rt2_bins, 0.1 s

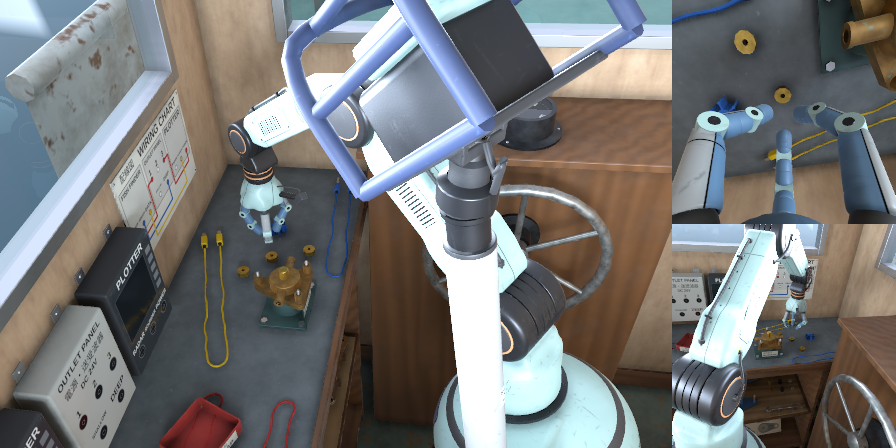R 546 -98 92, 0 1 -100, 30 95 1, 25, tips 0 -22 145, 17 10 144, -17 10 144. Base. Camera -201 651 1010, 45 -60 -66, -83 -56 -5

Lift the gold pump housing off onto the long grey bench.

0 118 136 139 128 128 134 194 128 128 128 128 128 128 128 128 128 128 128 128
